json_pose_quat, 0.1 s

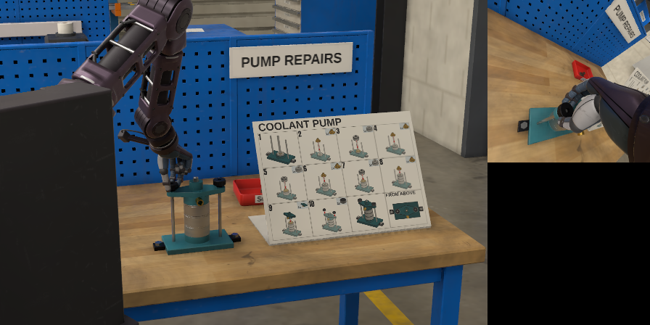R 249 -548 155, 0 0 -100, 38 -93 0, 22, tips 11 21 104, 20 55 105, 6 57 105, -8 34 51, -18 33 45. Base. Camera -1015 493 712, 67 -68 -30, -71 -70 0
{"arm": {"position": [0.249, -0.548, 0.155], "rotation": [0.002, -0.981, -0.192, -0.001], "gripper": 0.022, "thumb": [0.011, 0.021, 0.104], "index": [0.020, 0.055, 0.105], "middle": [0.006, 0.057, 0.105], "ring": [-0.008, 0.034, 0.051], "little": [-0.018, 0.033, 0.045]}, "base": [0.000, 0.000, 0.000]}

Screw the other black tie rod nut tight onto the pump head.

{"arm": {"position": [0.249, -0.549, 0.156], "rotation": [-0.003, -0.998, 0.060, -0.002], "gripper": 0.007, "thumb": [0.015, 0.038, 0.099], "index": [0.019, 0.048, 0.103], "middle": [0.005, 0.049, 0.102], "ring": [-0.008, 0.034, 0.049], "little": [-0.018, 0.033, 0.043]}}
